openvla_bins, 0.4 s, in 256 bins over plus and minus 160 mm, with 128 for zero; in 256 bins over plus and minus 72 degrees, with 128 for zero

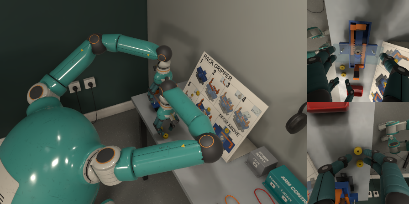R 57 123 1185, -1 74 68, -91 27 -31, 27, tips 0 -23 146, 12 21 147, -12 21 146. L 45 -32 1287, 0 74 67, 91 -28 31, 107, tips 0 63 146, 12 -61 147, -12 -61 147. Base. Camera 946, 0 -74 -68

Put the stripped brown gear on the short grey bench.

127 71 96 128 128 128 54 128 128 128 128 128 128 128 128 128 114 78 125 128 128 128 186 128 128 128 128 128 128 128 128 128 128 128 128
